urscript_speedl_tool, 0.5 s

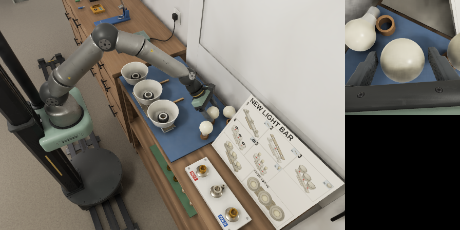R 196 873 704, 58 76 -30, -46 0 -89, 75. Base. Camera 953, 0 78 62, 100 -1 0

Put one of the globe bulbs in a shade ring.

speedl(in_tool([0.001, 0.000, -0.002, 0.00, 0.00, 0.00]), a=5)
rq_move(128)
set_base([0.000, 0.000, 0.000])
